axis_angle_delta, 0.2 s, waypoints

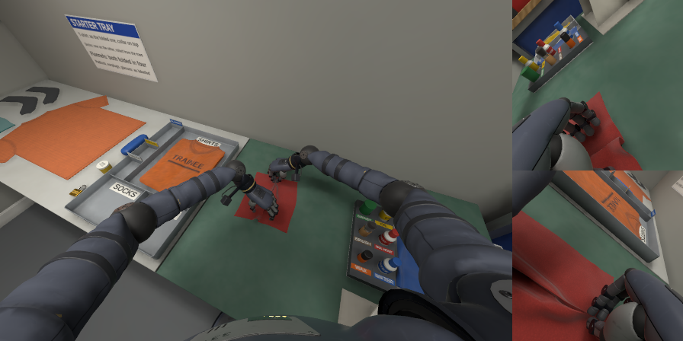R 615 -169 15, 2 2 -100, 52 85 2, 0, tips 15 39 123, 21 54 125, 4 55 125, -13 50 122, -27 52 109. L 456 -78 23, -1 -2 -100, 53 85 -2, 55, tips 15 -14 124, 21 -88 124, 4 -80 125, -13 -78 122, -28 -82 110. Base. Head -8 50. Camera 126 -10 687, 64 -9 -77, -14 -99 0

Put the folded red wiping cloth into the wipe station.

right position: 0.0 -0.1 -0.2; rotation: -0.71 0.70 0.05 0.1; gripper: 0.0; thumb: 0.1 1.3 -0.5; index: -0.1 -0.9 -0.3; middle: 0.0 -0.5 -0.2; ring: 0.0 -0.1 0.0; little: 0.0 0.0 0.0
left position: 0.2 0.0 0.6; gripper: 5.7; thumb: 0.0 0.3 0.0; index: 0.0 0.5 0.1; middle: 0.0 -0.2 0.0; ring: 0.0 -0.5 0.0; little: 0.1 -0.4 0.0
head: 0.1 0.0
